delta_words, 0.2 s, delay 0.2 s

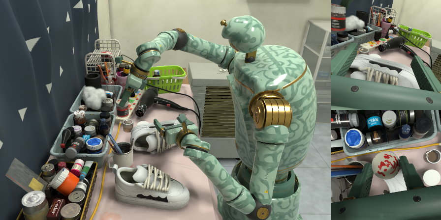R -149 537 1025, -47 88 -3, -3 2 100, 46. L 27 583 961, -42 2 91, 91 2 42, 92. Camera 770, 1 49 87, 100 -2 0

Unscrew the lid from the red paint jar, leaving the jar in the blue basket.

R right 88 up 2 near 13 tipaway 1 cw 40 tipright 1 close 10 L left 3 down 1 away 6 tipaway 0
